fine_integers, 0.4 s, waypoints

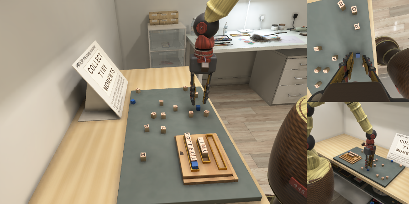R 301 -388 75, 0 0 -100, -89 46 0, 32. Camera 703 157 472, -30 -80 -53, -93 38 -5
30088,-38798,7533,16313,-26845,36,3193

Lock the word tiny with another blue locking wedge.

30132,-38822,4932,16129,-26949,16,3194
